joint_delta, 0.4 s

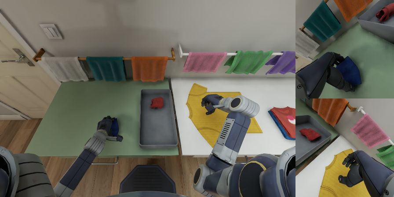R joints 27 9 2 108 20 -85 -31, 443 -324 973, 0 0 -100, 100 9 0, 37, tips 15 21 124, 21 73 125, 4 73 125, -13 73 122, -28 76 109. L joints -46 -30 28 100 -18 -31 44, 387 228 826, 19 1 -98, -98 -8 -19, 87, tips 15 4 125, 21 -97 126, 4 -100 125, -13 -97 121, -28 -96 106. Torso joints 708. Base. Head 0 55. Camera 104 0 1559, 57 0 -82, 0 -100 0

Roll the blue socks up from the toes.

R500500500500500500500501t500500500i500499500m500500500r500500500l500499500 L537490469499460530526489t500496500i500507500m500508500r500506500l500504502 B500500500
